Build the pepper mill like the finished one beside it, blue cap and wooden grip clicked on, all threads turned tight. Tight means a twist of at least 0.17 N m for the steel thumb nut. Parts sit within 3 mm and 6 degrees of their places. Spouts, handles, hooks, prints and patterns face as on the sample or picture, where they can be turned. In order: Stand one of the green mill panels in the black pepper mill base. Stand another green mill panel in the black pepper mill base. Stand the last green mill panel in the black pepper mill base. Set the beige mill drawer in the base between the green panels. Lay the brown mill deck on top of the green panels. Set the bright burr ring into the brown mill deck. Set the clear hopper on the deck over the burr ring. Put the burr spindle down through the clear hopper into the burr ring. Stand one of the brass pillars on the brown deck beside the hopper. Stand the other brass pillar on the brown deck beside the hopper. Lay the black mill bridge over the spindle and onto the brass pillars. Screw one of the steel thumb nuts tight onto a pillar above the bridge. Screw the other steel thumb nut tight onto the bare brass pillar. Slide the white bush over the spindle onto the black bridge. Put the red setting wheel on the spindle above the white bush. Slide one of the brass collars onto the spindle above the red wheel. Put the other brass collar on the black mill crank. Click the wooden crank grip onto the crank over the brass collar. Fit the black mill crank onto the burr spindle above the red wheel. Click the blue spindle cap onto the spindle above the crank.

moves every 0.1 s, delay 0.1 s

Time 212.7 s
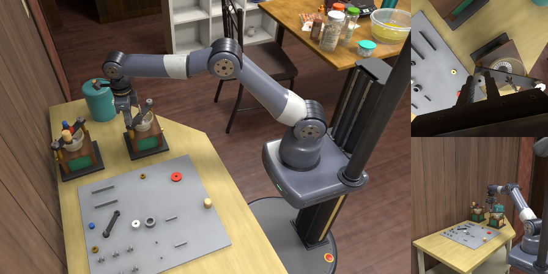C546 R427700461501600500490500599022e510630454

hold
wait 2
R502500501
R501503501
R501504501
R501505500
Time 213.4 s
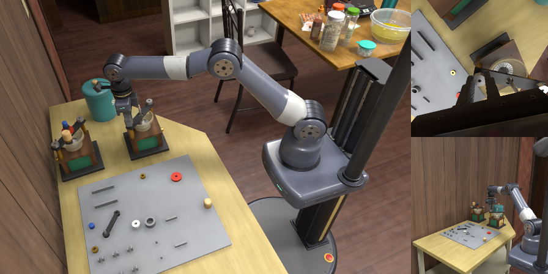C546 R426701461501600500490500599022e509630454

R502503500
hold
R502499500
hold
hold
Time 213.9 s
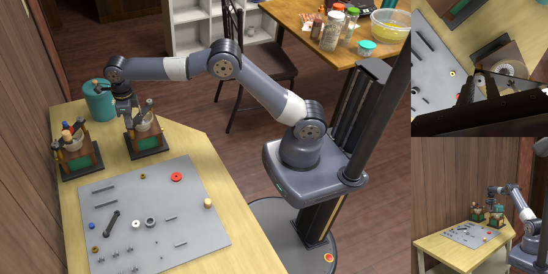C546 R426702461501600500490500599022e509630454

hold
hold
hold
R502499500499524500500
R502499501499548500500
R502499501499557500500
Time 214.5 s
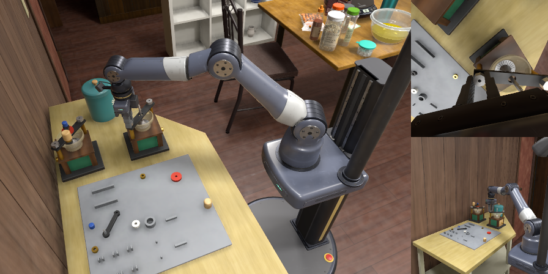C546 R426702461501600500533500594022e509630454

R502499501499558500500
R502499500499559501500
R502499500499559501500
R501499500499558501500
R501499500499558501500
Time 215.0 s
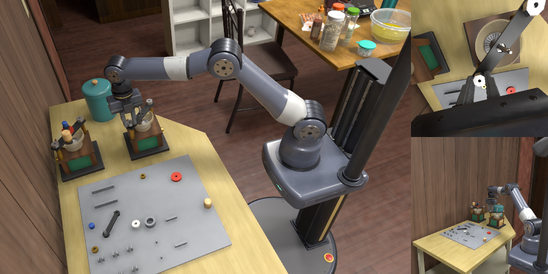C546 R427703461500600500597500524022e510630454

R501499500499558501500
R501499500499558501500
R501499500499558501500
R501499500500558501500
R501499500500559501500
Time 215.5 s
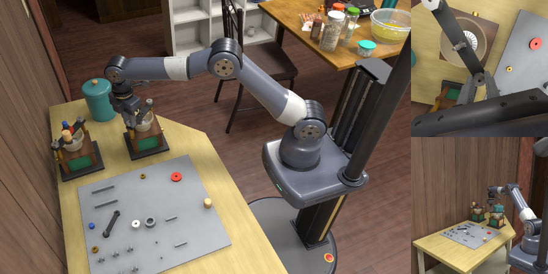C546 R427703461500600500567500426022e510630454

R501499500500555502500
R501499501500533502500
R501499501500512502500
hold
hold
